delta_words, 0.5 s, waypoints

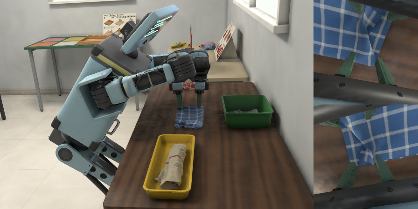R 85 608 1603, 6 100 0, -11 0 -99, 46. L 180 609 1596, -6 100 2, 12 -1 99, 46. Base. Camera 645, -2 35 93, 100 6 0

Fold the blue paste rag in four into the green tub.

R right 3 down 17 near 2 tipright 1 L left 3 down 17 tipleft 1
